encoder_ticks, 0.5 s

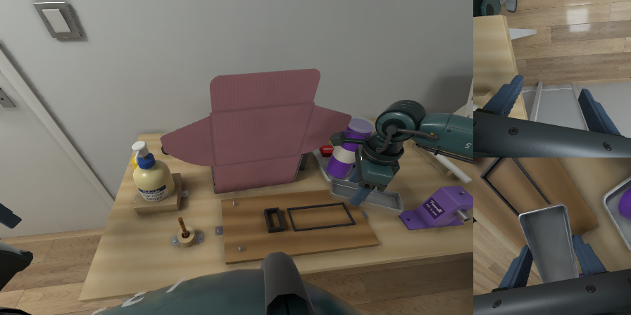R joints 88 48 -97 101 -93 82 -29, 467 -223 121, 0 -1 -100, 99 -14 0, 57. L joints 53 122 -68 121 101 -72 0, 221 520 180, 0 0 -100, 0 100 0, 80. Torso joints 386. Base. Head 10 44. Camera 110 15 537, 70 13 -70, 18 -98 0
3055,2591,939,3192,992,2985,1720,57,2653,3439,1274,3420,3201,1229,2050,80,386,0,0,2048,2167,2552

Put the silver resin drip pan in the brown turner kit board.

2990,2476,911,3232,923,2936,1608,53,2653,3439,1274,3421,3201,1229,2051,80,386,0,0,2048,2167,2552
